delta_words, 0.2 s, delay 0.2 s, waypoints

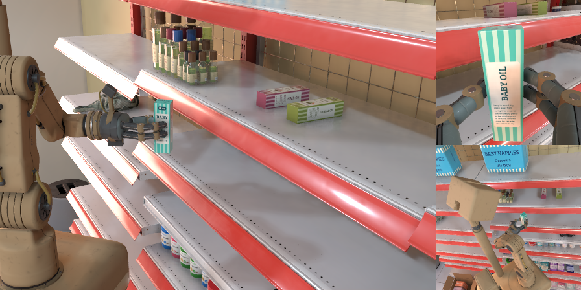R -109 335 988, 100 -4 -8, -8 1 -100, 26, tips 0 -22 122, 10 18 123, -10 18 123. Camera 1666, 1 36 93, 100 -2 0

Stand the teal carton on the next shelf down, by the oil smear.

R right 15 down 60 away 40 tipnear 1 tipright 1 close 15t500507498i500494499m500494499
